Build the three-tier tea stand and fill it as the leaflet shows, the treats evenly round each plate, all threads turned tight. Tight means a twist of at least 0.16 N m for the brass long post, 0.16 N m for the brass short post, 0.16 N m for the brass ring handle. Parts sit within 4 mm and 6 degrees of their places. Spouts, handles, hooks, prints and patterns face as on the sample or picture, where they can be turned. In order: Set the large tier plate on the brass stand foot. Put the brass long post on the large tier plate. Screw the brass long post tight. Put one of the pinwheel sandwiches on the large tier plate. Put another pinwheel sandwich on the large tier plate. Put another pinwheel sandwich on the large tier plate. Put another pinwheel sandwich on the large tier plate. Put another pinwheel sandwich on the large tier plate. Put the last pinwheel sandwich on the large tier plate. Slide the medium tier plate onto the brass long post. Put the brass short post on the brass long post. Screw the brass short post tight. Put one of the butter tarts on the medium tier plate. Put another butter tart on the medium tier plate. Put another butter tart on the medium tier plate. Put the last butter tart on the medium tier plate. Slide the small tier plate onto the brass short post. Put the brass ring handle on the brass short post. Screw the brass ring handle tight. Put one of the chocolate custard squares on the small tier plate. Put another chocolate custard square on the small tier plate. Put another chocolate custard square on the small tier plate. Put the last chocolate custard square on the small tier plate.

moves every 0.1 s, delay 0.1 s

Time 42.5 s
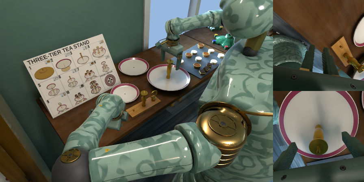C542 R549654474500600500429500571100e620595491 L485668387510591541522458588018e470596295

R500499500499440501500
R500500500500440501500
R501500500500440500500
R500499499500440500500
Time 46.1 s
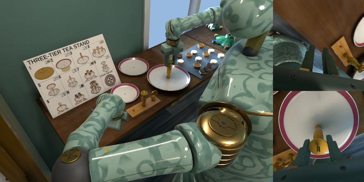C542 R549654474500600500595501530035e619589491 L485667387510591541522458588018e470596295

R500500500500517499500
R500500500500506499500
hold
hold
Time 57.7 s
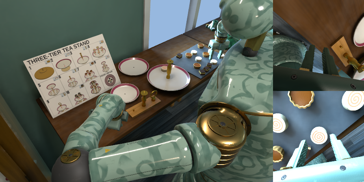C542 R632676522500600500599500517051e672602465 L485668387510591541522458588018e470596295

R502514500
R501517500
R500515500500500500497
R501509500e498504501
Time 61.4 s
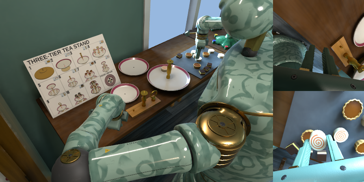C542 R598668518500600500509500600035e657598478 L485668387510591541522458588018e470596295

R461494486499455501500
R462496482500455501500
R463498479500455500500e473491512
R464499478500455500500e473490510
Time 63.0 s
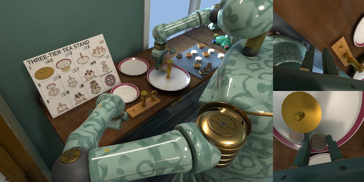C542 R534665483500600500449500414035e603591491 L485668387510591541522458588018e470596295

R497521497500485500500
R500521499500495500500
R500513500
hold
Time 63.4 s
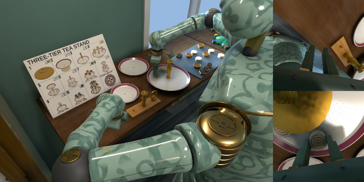C542 R531674481501600500473500404035e599597490 L485668387510591541522458588018e470596295

hold
R501499500
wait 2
R500501500
R498502501500499500500
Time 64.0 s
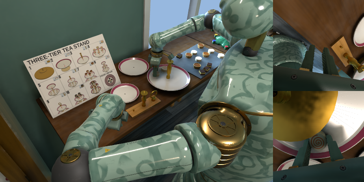C542 R531675481500600500473500404035e599597490 L485668387510591541522458588018e470596295

hold
R500500500500500500516
hold
hold
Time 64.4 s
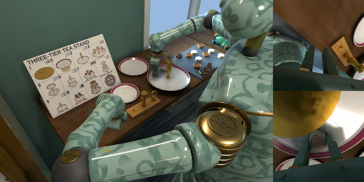C542 R530676481500600500474500403037e599598490 L485668387510591541522458588018e470596295

hold
R500498500
R500491500
R501483500
R505481504500504500500
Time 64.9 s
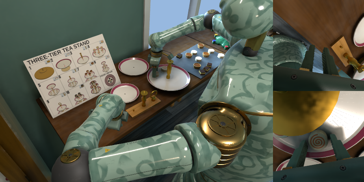C542 R530674481500600500474500404051e599597490 L485668387510591541522458588018e470596295

R511483510500509500500
R522488521500518500500
R531492530500525500500e532492504
R536494534500529500500e536494503
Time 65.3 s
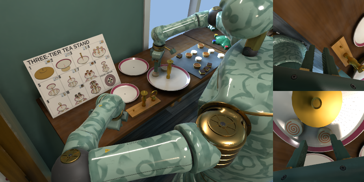C542 R535667486500600500460500408051e605594491 L485668387510591541522458588018e470596295

R538495535500531500500e535498501
R538496536500531500500e534499499
R538495536500531500500
R539497536500531499500
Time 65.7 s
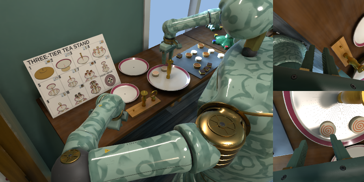C542 R551665501499600500424500435051e621592491 L485667387510591541522458588018e470596295

R538498537501531499500
R537499537501531499500
R538500536500530500500
R538502536500530500500
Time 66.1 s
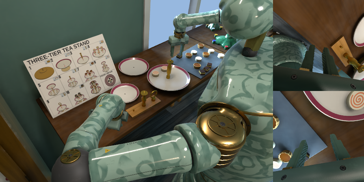C542 R568664517500600500403500477051e633593489 L485668387510591541522458588018e470596295

R538503536501531499500
R537505536501531499500
R537508535501531500500
R537510535501531500500e499499501
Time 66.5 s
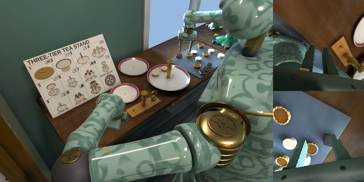C542 R585666533500600500403500523051e639595487 L485668387510591541522458588018e470596295

R537510536501530499500e493500502
R535509535501529499500
R531510530501526500500
R521512521501518500500
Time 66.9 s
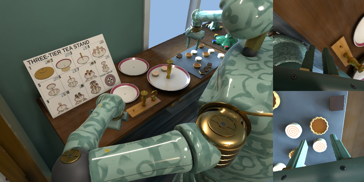C542 R601670548500600499423501564051e637595488 L485668387510591541522458588018e470596295

R512515511501509500500
R504510504501503500500
R501503501
hold
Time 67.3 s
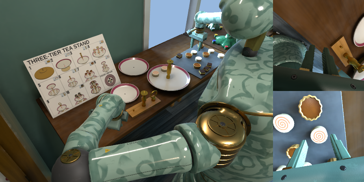C542 R607676554500600500436500577051e632598489 L485668387510591541522458588018e470596295

hold
R498507500
R497515500
R498517500
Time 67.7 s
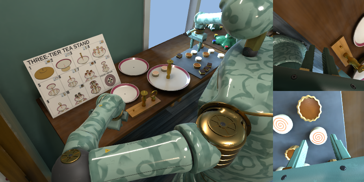C542 R607678554500600500436500577051e632599489 L485668387510591541522458588018e470596295

R500514500500500500497
R500509499
R501504499500500500497
hold
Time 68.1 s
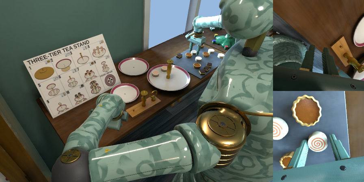C542 R606683554500600500436500577045e628602490 L485668387510591541522458588018e470596295

R500499500500500500497
hold
R500499500500500500497
hold
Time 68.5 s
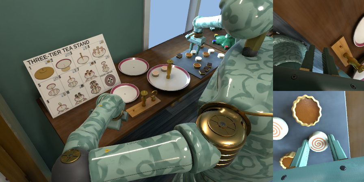C542 R606683554500600500436500577041e628602490 L485668387510591541522458588018e470596295

hold
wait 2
R500500499500500500497
R500500499500500500496
hold
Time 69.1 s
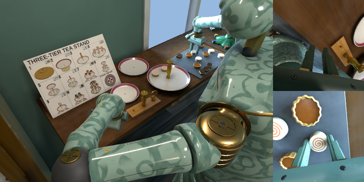C542 R606683554500600500436500577038e628602490 L485668387510591541522458588018e470596295

hold
hold
R499487498
R497475495
R492471484500498500500
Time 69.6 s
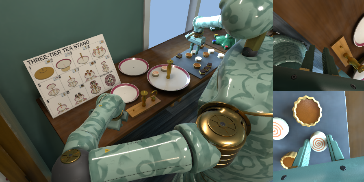C542 R606682553500600500436500577036e630601490 L485668387510591541522458588018e470596295

R484473472500497500500
R478479463500496500500
R475487458499496500500
R473494454499496500500
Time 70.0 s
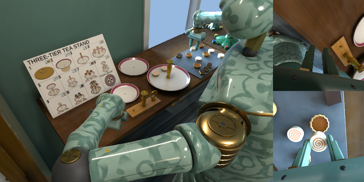C542 R600670543500600501433499574036e641596486 L485668387510591541522458588018e470596295

R471498452499495500500
R471500452499495500500
R471500451499495500500
R472500451499495500500e496496503
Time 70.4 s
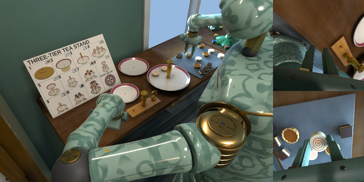C542 R587669523500600501428500569036e646596485 L485668387510591541522458588018e470596295

R472501451499496500500e491495504
R471500452499496500500e485495506
R472501452499495500500
R473502454499495500500
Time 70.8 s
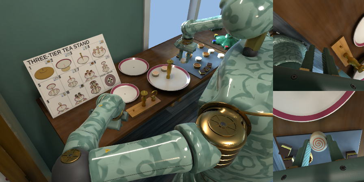C542 R575669503501600501424500565036e642594486 L485668387510591541522458588018e470596295

R477505460499496500500
R485512474
R493518487499499501500
R498513496
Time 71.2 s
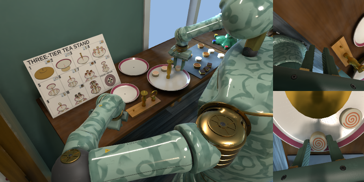C542 R565672487501600501420500560036e633593489 L485668387510591541522458588018e470596295

hold
hold
hold
R500501500
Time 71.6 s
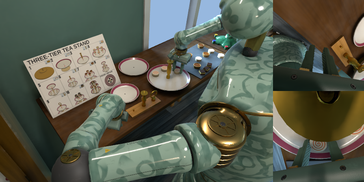C542 R564675486500600500420500560036e632594489 L485668387510591541522458588018e470596295

R500503501
hold
R500501500500500500515
hold
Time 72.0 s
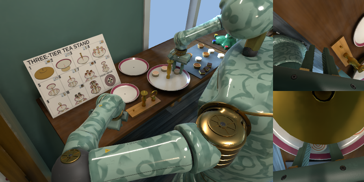C542 R564676487500600500420500560036e632595489 L485668387510591541522458588018e470596295

hold
hold
R501497500
R501490500
